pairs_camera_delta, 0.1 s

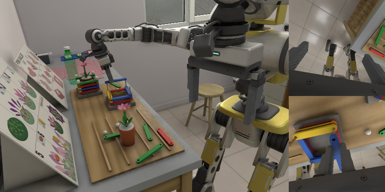R -157 -78 995, 26 84 47, -29 -39 87, 14. L 142 18 406, 7 90 43, -62 -30 72, 110. Base. Camera 1355, -7 -90 -43

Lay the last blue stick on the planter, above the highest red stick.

R: position x=+1 y=+9 z=+5 rotation rx=+0.0 ry=+0.0 rz=+0.0 grip=-3 | L: position x=+0 y=+0 z=+0 | base forward=+0 left=+0 turn_left=+0.0
